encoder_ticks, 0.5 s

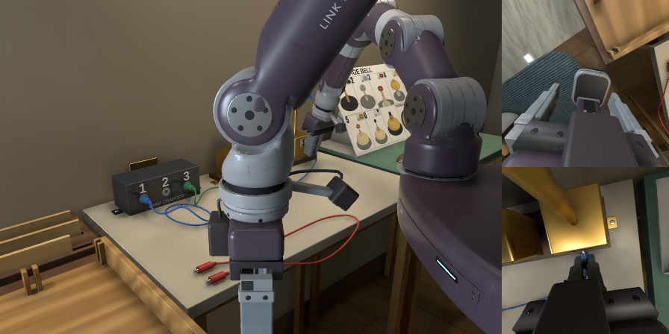R joints 78 48 14 74 19 28 -44, 220 -736 45, 20 -24 -95, -76 -64 0, 12. L joints -9 10 20 114 1 34 7, 394 122 137, 0 0 -100, 0 -100 0, 94. Torso joints 661. Base. Camera 395 482 434, 1 -94 -34, -100 -1 -1
2937,2593,2207,2890,2270,2370,1545,12,1950,2166,2276,3351,2064,2438,2132,94,661,0,0,2048

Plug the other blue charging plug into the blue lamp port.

2922,2642,2175,2828,2239,2409,1592,0,1947,2170,2275,3346,2062,2441,2137,94,661,0,0,2047
